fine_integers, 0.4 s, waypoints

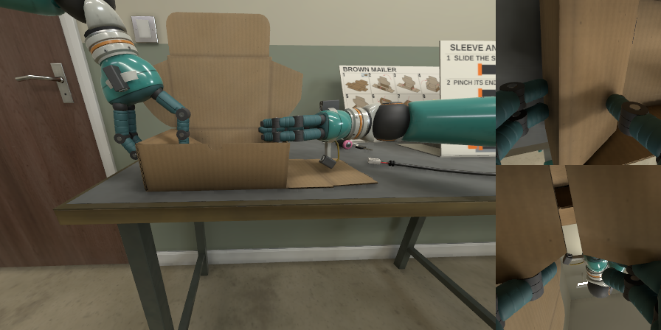R 525 -68 888, 3 100 -6, -99 4 13, 38, tips 0 -27 145, 12 29 146, -12 28 147. L 507 119 858, 0 -33 -94, -2 -94 33, 48, tips 0 32 145, 12 -33 146, -12 -32 146. Base. Head -4 20. Camera 186 -6 940, 94 -6 -34, -7 -100 0
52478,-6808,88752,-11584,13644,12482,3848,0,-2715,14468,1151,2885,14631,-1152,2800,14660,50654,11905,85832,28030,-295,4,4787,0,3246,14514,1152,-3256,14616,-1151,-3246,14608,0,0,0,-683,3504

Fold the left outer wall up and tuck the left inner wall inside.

52614,-6859,88278,-11512,13712,12569,4014,0,-2941,14502,1152,2812,14630,-1152,2818,14658,50766,12132,85029,29491,-328,37,3687,0,2598,14480,1152,-2700,14592,-1151,-2846,14608,3,-7,-1,-680,3504
